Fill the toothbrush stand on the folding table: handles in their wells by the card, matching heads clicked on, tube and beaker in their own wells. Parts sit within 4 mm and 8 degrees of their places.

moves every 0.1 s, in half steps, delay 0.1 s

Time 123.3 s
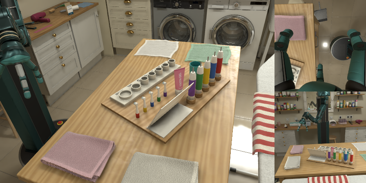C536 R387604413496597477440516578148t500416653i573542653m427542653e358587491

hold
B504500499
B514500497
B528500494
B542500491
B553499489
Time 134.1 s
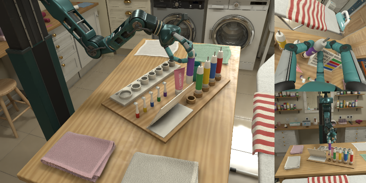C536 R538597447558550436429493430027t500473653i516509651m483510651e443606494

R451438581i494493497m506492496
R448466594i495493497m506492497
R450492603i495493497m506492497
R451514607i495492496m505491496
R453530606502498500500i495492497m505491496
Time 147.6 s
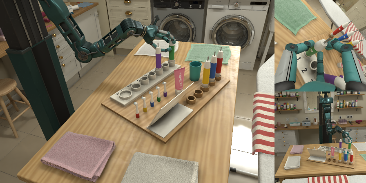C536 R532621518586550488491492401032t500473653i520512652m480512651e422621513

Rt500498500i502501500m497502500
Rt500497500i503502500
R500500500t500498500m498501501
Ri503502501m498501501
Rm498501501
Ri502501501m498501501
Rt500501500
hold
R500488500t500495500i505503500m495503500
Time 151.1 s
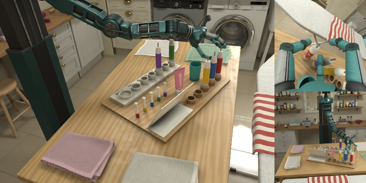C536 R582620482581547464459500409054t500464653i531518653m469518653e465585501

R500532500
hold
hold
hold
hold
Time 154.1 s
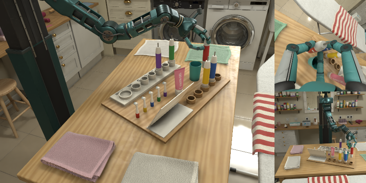C536 R562611499570560463458493409028t500476653i518511651m482511651e455599510

R396468544i493492496m505493497
R392472529i493492496m505493497
R388480520i493491496m505492497
R389488516i493491496m505492497
R395496517i493491496m505492497
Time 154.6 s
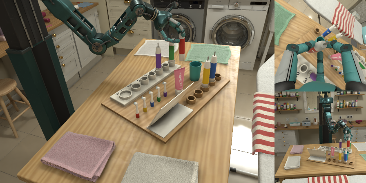C536 R536606505571560463458493410028t500476653i518511651m482511651e438613514

R415504520i494491496m504492497
R440514518i494491496m504492497
R471524509i494491496m504492497
R491526502t500515494i494490496m504492497
Ri494490496m504492497
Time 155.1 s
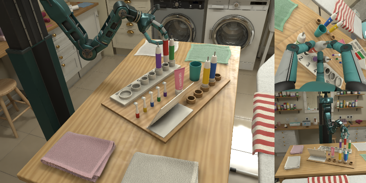C536 R522610508570560463458493410028t500476653i518511651m482511651e426619515

R502504500i495490496m503492497
Ri495490496m503492498
Ri495490496m503492498
R500502500500500502500i495490496m503492498
R500512502501498504500i495490496m502492497
R497522503502498507500i495490496m502492497
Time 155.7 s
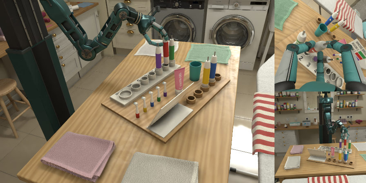C536 R522611508570561463458492409027t500476653i518511651m482511651e426619515

R498528501i495490496m502492497
R498532500i495490496m502492497
R500536500i495490496m502492498
R498534500i495490496m502492498
Ri495490496m502492498
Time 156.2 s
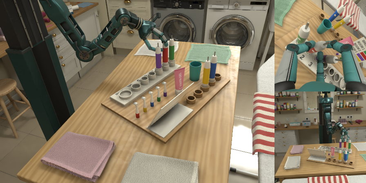C536 R522620509569563464459492409028t500476653i518511651m482511651e422621515

R500506500t500515493i495490496m502492498
Ri495490496m502492498
Ri495490496m502492498
Rt500509497i497494498m501495499
Rt500501500i499499500m500499500
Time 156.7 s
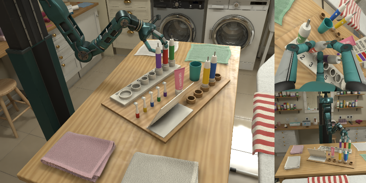C536 R522621509569563464459492409028t500476653i519511651m482511651e422621515

Rt500499500i501500500m499500500
Rt500499500i501501500m498501500
Rt500498499i501501499m497502500
Rt500498499i502501499m497502500
R500500500t500497500i502501500m499501500
Rt500498500
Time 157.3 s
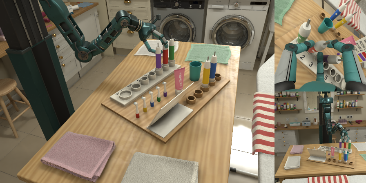C536 R522621509569563464459492409036t500472653i522513651m479512651e421621515

Rt500499500
Rm499501501
Ri501501501m498501501
Ri502501501m498501501
Rm498501501
R500492500t500496500i505503500m495503501
R500472500t500493500i507504500m492505500
R500452500500500498500m493504500
R503438497505502495500t500496500
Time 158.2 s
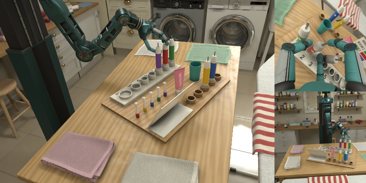C536 R522615509569563464459493409051t500466653i529517652m471517652e424620515

R509426490513504491500i502501500
R519418474522508487500
R531422458527510482500
R543438443530510481500
R551460434530510481500
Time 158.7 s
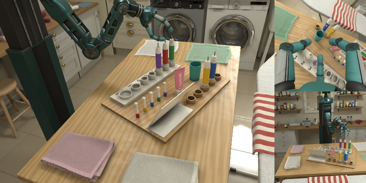C536 R529597501574560471454515413055t500464653i531518652m469518652e435615509

R554480431530510481500
R554494431530510479500
R554502433530510479500
R554508433530510479500
R555516435530510479500
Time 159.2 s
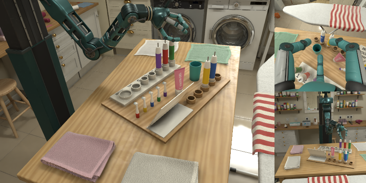C536 R545595482583552481452550428055t500464653i531518652m469518652e438612500

R557522436530510479500
R561528437530510481500
R560538441528510480500
R558552449528508480500
R547564460525508482500
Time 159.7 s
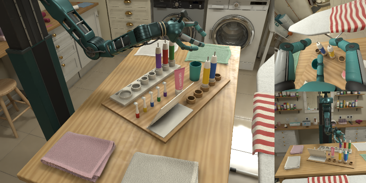C536 R559603468589543486457572446055t500464653i531518652m469518652e442607494

R529562476520508486500
R513550491513506491500
R502524499
R500506502
hold
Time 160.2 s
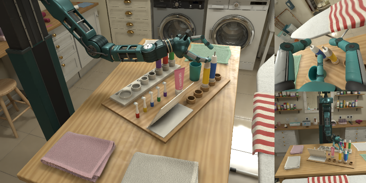C536 R563613465592538486460580455055t500464653i531518652m469518652e443606493

hold
hold
R500526502
R500554502
R500564502
R500554500
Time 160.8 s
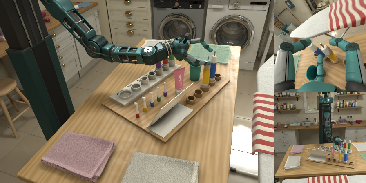C536 R563620465592538486460580455055t500464653i531518652m469518652e444605493

R500532500
hold
hold
hold
Rt500505500i496498500m504498500
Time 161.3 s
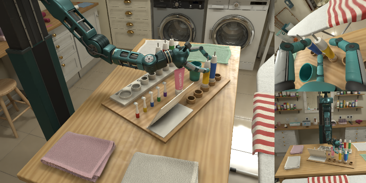C536 R563626465592538486460580455055t500464653i531518652m469518652e444605492

hold
Rt500505500i496498500m504498500
Rt500505500i496498500m504498500
R500500500t500505500i496498500m504498500
Rt500505500i496498500m504498500
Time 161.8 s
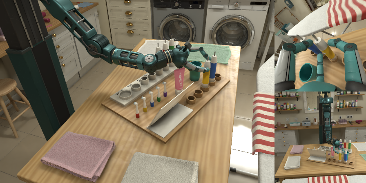C536 R563626465592538486460580455043t500471653i526515652m474515652e444605492

Rt500505500i496498500m504498500
Rt500505500i496498500m504498500
Rt500505500i496497500m504498500
Rt500500499i500500499m504498500
Rt500503499i496498498m502499499
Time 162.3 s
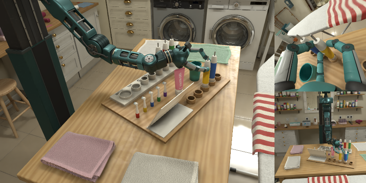C536 R563625465592538486460580455033t500477653i523513653m479512653e444605492

Rt500507497i490494496m507496497
Rt500510496i486492494m511494494
Rt500507497i488493495m509495496
R500492498503500503500
R503476497508498508500t500506498i486492495m509495496
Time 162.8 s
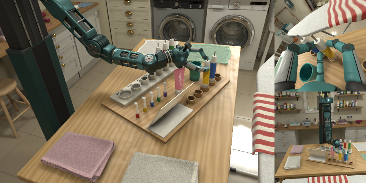C536 R563625465591538486460580455030t500480651i523513652m480511652e444605492

R503462495512498511500t500507497i485491493m511495495
R501460494512498511500t500508497i484491493
R491468504508498508500m510495496
R475476517m509496496
R453480532m509497496
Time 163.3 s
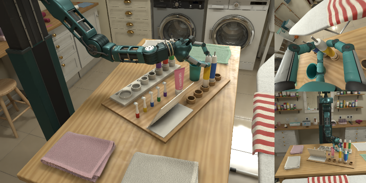C536 R562618465588547491454580461027t500482651i524514653m483510651e443606492

R429476544m508497496
R413476551m508498496
R405478549m508498496
R401478543500500498500m508498496
R399480535i483490492m509499497
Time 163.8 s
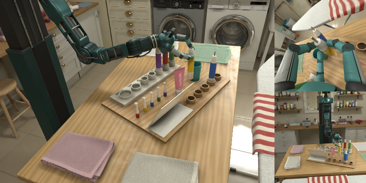C536 R542612476588547491454580461027t500482651i524514653m483510650e423619502

R398484530500502500500t501506497m509499497
R397484532t501506497m509499497
R398486536t501506498m509500497
R403486542t501506498i483489492m509500497
R418492539t501506498i483489492m509500497
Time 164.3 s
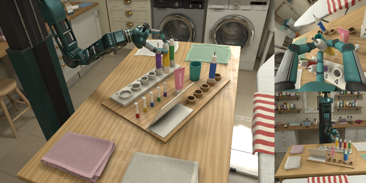C536 R515608485588546490453580462027t500482651i524514653m483510651e401625512

R438498532t501506497i483489492m508500497
R464508522t501506497i483489492m508501497
R485520511t501506497i483489492m508501497
R497522503t501506497i483489491m508501497
Rt501505498i483489492m508501498
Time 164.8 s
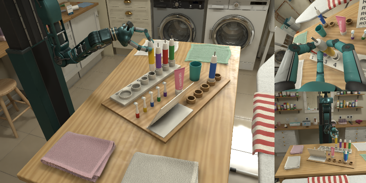C536 R504610491588546490454580462027t500482651i524514653m483510651e391626517

R500502500t501505498i483489492m508502498
Rt501505498i483489492m508502498
Rt501506497i483489491m508502497
R500506500t501506497i483489491m508502497
R500516502500502502500t501505498i483488492m508503498
R499524504499502504500t501505498i483488492m508503498
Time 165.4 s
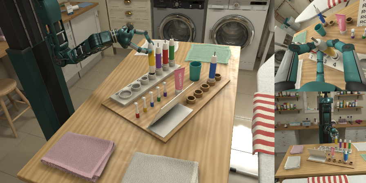C536 R504612491588546490453580462027t500482651i524514653m483510651e391626517

R499528504t501505498i483488492m508503498
R500532502t501506498i483488492m508503498
R500536500t501506498i483488492m508503498
R500530500t501506498i483488492m508503498
Rt501506497i483488491m508503498
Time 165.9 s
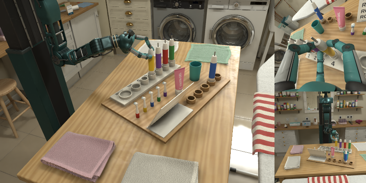C536 R504620491587548489452579462027t500482652i523514653m483510651e388626518

Rt501506497i483488491m508503498
Rt501506497i483488491m508503498
R500502500t501506497i483488491m508503498
Rt500503499i491494496m504502499
Rt500500501i499500500m500500501
Rt500499500i501500500m499501500
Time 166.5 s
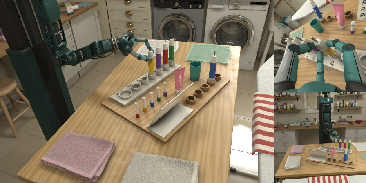C536 R503621491587548489452579462028t500481652i524514653m484510651e388626519

Rt500499500i501501500m498501500
Rt500498499i501501500m497502500
Rt500497500i502501500m497502500
Rt500489500i506503500m493504501
Ri505503499m493504501
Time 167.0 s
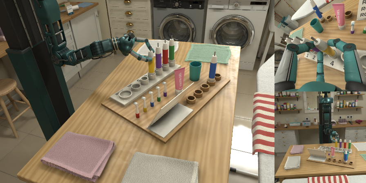C536 R504621491587548489452579462037t500475652i528516653m479512651e388626519

Ri502501499m494504501
Ri498499500
hold
hold
Rt500500501
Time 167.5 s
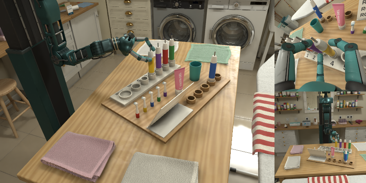C536 R504621491587548489452579462047t500468652i528516653m474515652e388626519

R500488500t500496501i503502500m495503501
R500466500
R504444501496500499500m496502500
R508428500490496500500
R525422500483492502500
